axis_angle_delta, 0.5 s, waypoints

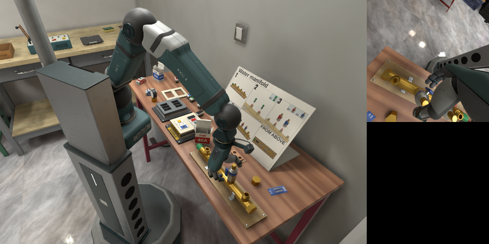R 45 -507 115, 45 -40 -80, -59 54 -60, 61, tips 15 9 124, 21 85 126, 4 85 125. Base. Camera -452 -621 721, 67 40 -62, 51 -86 -1

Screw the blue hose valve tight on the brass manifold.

position: -1.3 -1.3 4.3; rotation: -0.27 0.07 0.96 21.4; gripper: 6.1; thumb: 0.0 0.0 0.0; index: 0.0 0.0 0.0; middle: 0.0 0.1 0.0
base: 0.0 0.0 0.0
